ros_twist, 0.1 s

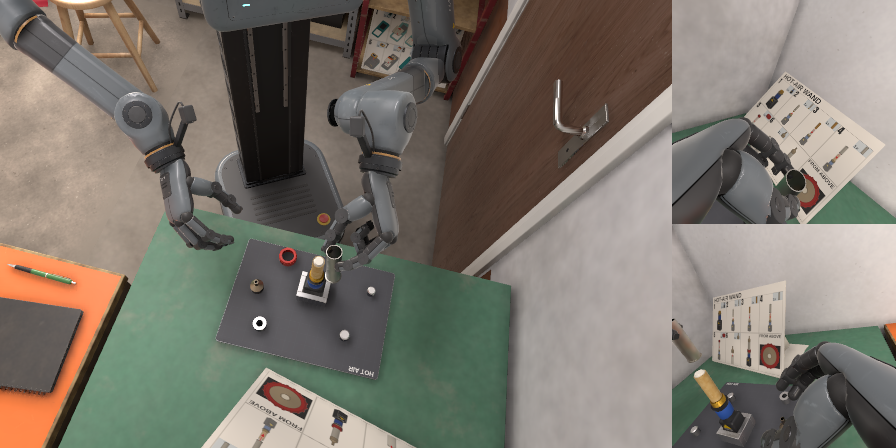R 401 -195 168, 40 68 -61, 86 -51 0, 45, tips 17 16 124, 26 78 125, 6 77 125, -15 78 121. L 545 -51 263, 27 -80 -54, -92 -37 9, 8, tips 15 -28 123, 25 -61 125, 6 -45 64, -14 -42 57. Camera 744 -187 864, -37 22 -90, 33 94 10

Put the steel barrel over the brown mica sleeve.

right_twist: {linear: {x: 0.000, y: 0.000, z: 0.000}, angular: {x: 0.00, y: 0.00, z: 0.00}}
right_gripper: {position: 0.045}
right_thumb: {thumb_x: 0.000, thumb_y: 0.000, thumb_z: 0.000}
right_index: {index_x: 0.000, index_y: 0.000, index_z: 0.000}
right_middle: {middle_x: 0.000, middle_y: 0.000, middle_z: 0.000}
right_ring: {ring_x: 0.000, ring_y: 0.000, ring_z: 0.000}
left_twist: {linear: {x: -0.085, y: -0.022, z: 0.001}, angular: {x: 0.11, y: -0.24, z: -0.24}}
left_gripper: {position: 0.000}
left_thumb: {thumb_x: 0.000, thumb_y: 0.000, thumb_z: 0.000}
left_index: {index_x: 0.000, index_y: 0.000, index_z: 0.000}
left_middle: {middle_x: 0.000, middle_y: 0.000, middle_z: 0.000}
left_ring: {ring_x: 0.000, ring_y: 0.000, ring_z: 0.000}
